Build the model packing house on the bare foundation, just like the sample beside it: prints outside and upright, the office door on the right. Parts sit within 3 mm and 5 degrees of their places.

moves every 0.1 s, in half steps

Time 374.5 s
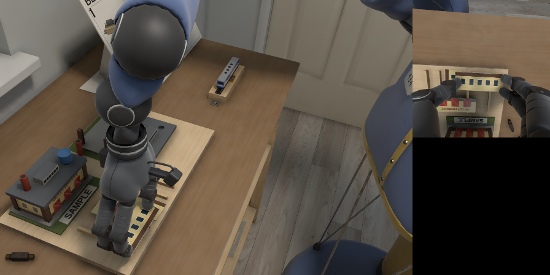C541 R475645362499600497463496407081t500447677i515551678m485551678e505531466

R502506498502500500500
R502512498
R500514496504500500500
R500512496
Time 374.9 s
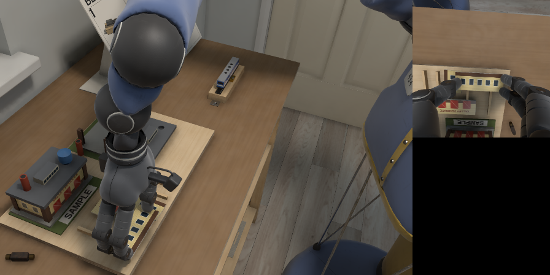C541 R475648362499600499463498407081t500447677i515551678m485551678e505532464

R502508496
R502504498
hold
R502500498
hold
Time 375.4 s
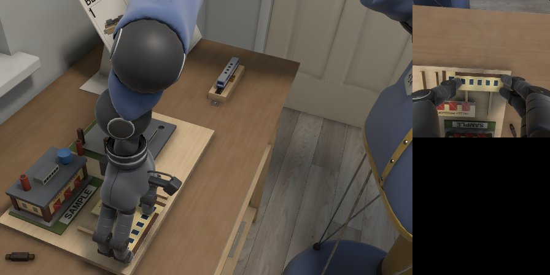C541 R475649362499600499463498407081t500447677i515551678m485551678e505533464

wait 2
Rt500508500i500494500m500494500
Rt500503500i500498500m500498500
R502496498t500499500i500502500m500502500
R502494498t500497500i500504500m500504500
R502492500t500496500
R500490500t500497500
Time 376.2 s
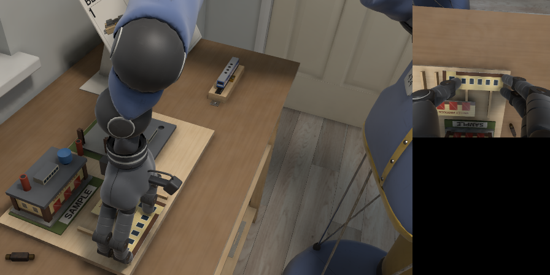C541 R475648362499600499463498407086t500445677i515553678m485554678e505532464

R500484498t500499500
R502480498
R502486498
hold
